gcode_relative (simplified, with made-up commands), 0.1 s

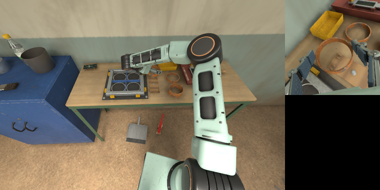R 639 244 923, 70 -39 -60, -48 -88 1, 98. Base. Camera -7 155 1454, 59 16 -79, 26 -97 0

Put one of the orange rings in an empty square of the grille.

G91 G1 X-3.8 Y21.5 Z-0.1 A0.2 B-0.1 C0.1 S89.3
